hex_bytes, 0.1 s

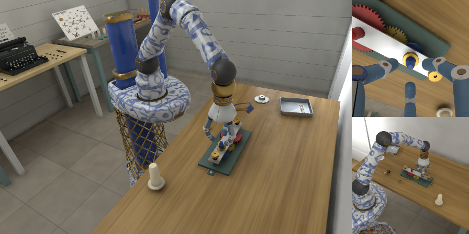R 114 565 673, 0 100 0, -51 0 -86, 41, tips 0 -29 146, 24 14 146, -24 14 146. Base. Camera 1504, -5 57 82, 100 8 0

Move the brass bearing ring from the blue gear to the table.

80180285C800800800B63800800800800800800800800800800800800
